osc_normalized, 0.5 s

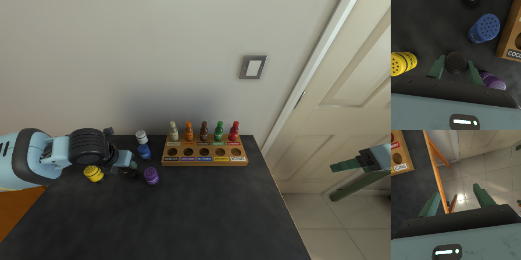R 376 -427 1040, 34 1 -94, 0 -100 -1, 79. L 463 267 911, 34 1 -94, 0 -100 0, 49. Base. Head 0 42. Camera 182 0 1353, 74 0 -67, 0 -100 0

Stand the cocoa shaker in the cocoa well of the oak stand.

[0.000, 0.000, 0.000, 0.000, 0.000, 0.000, -0.44, 0.000, 0.000, 0.000, 0.000, 0.000, 0.000, 0.29, 0.000, 0.000, 0.000, 0.000, 0.000]
